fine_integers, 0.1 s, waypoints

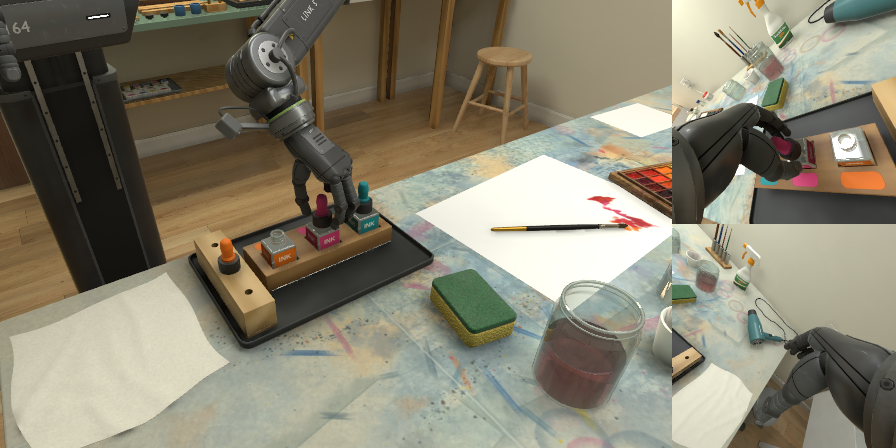R 570 -140 347, 0 0 -100, 100 0 0, 81, tips 13 -10 103, 18 89 104, 3 90 105, -11 90 102, -24 88 86. L 571 156 81, -1 -1 -100, -93 -36 2, 36, tips 13 -15 104, 20 -64 105, 6 -63 105, -9 -34 56, -18 -33 50. Base. Camera 1001 -169 442, -64 52 -57, 63 77 -1
57013,-14048,34738,-22223,-22200,39,8060,1253,-1035,10329,1775,8898,10428,330,8962,10528,-1055,8990,10218,-2367,8784,8576,57148,15573,8093,25735,-17719,-26,3583,1277,-1522,10429,2032,-6389,10546,574,-6342,10507,-858,-3387,5560,-1776,-3301,4974,0,0,0

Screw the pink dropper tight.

57007,-14130,34731,-22221,-22203,19,8060,1252,-1034,10329,1776,8898,10428,330,8961,10529,-1056,8989,10218,-2367,8783,8577,57241,15364,7738,30093,-8734,-34,3623,1286,-1509,10430,1959,-6400,10547,575,-6326,10504,-879,-3411,5433,-1737,-3287,4904,31,21,-4
